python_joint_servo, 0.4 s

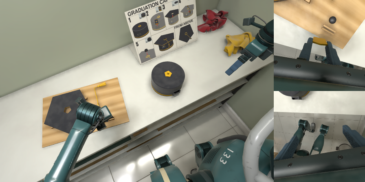R joints 105 57 -79 112 -66 96 -142, 393 -193 251, 1 25 -97, 39 -89 -23, 110. L joints 56 84 -52 122 -100 88 -128, 386 387 106, 18 6 -98, 27 -96 0, 33. Torso joints 305. Base. Camera 139 246 754, 47 -7 -88, -28 -96 -7
right.servo_j([1.831, 0.993, -1.374, 1.956, -1.148, 1.667, -2.485])
right.gripper.move(0.110)
left.servo_j([0.975, 1.474, -0.910, 2.126, -1.737, 1.540, -2.238])
left.gripper.move(0.033)
torso.move(0.305)
base.move(0.000, 0.000, 0.000)

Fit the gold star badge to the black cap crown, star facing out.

right.servo_j([1.831, 0.994, -1.374, 1.957, -1.149, 1.666, -2.486])
left.servo_j([1.312, 1.396, -1.249, 2.130, -1.730, 1.537, -2.228])
left.gripper.move(0.022)
